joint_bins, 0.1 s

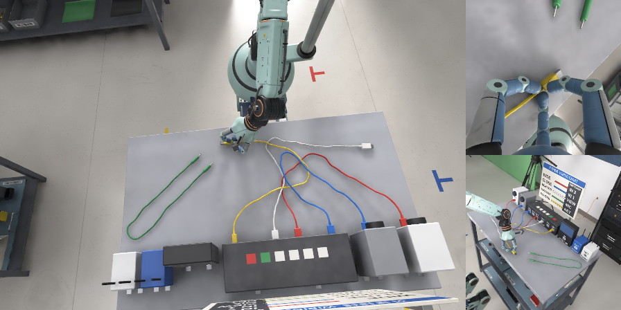R joints 10 -3 116 -33 55 164, 380 -183 6, -4 -49 -87, -89 -38 25, 10, tips 0 -13 131, 13 7 130, -9 5 130. Torso joints 20. Base. Camera 832 -162 948, -39 -2 -92, 10 99 -7

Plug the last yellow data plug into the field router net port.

128 128 128 128 128 128 0 128 128 128 128 128 128 128 128 128 128 128 128 128
